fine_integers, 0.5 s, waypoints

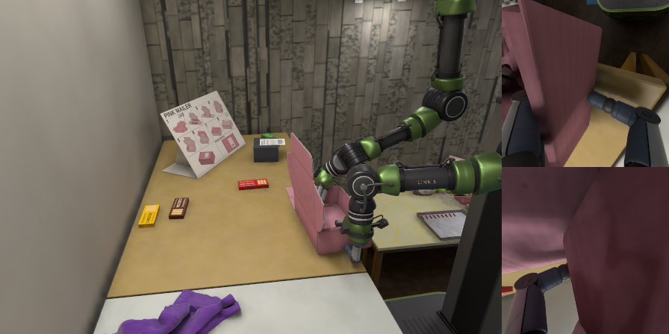R 518 -188 16, 66 36 -67, -29 93 22, 0, tips 0 -8 128, 12 6 130, -12 6 129. L 466 41 18, 4 -48 -88, 0 88 -48, 6, tips 0 11 127, 12 -12 130, -12 -12 130. Base. Camera 809 766 643, -11 -90 -43, -99 14 -4
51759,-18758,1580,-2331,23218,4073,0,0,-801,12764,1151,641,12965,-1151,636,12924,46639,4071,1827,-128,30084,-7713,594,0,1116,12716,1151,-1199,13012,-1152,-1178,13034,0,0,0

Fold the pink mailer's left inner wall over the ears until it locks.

51221,-18821,1358,-2067,23233,3965,0,0,10,12432,1152,-551,11898,-1152,-160,12490,46616,4027,1874,266,30017,-8065,0,0,295,12594,1152,298,11618,-1151,426,11537,-14,-1,2
